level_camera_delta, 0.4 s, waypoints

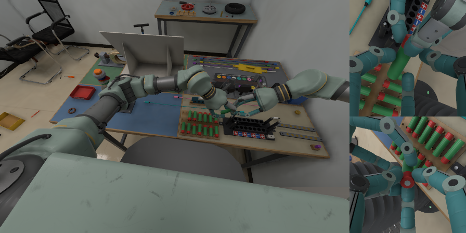R 270 435 302, -72 69 6, 68 73 -11, 13, tips 0 -15 146, 13 7 146, -11 7 146. L 239 450 295, 70 71 -10, 54 -61 -58, 34, tips 0 25 147, 22 -13 147, -21 -12 146. Base. Camera 615, 0 86 51, 100 0 0

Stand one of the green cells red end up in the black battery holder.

R545508503498500480487t500510495i485492492m514491492 L474492508493486505499t500500500i498501500m500500500 B500500500
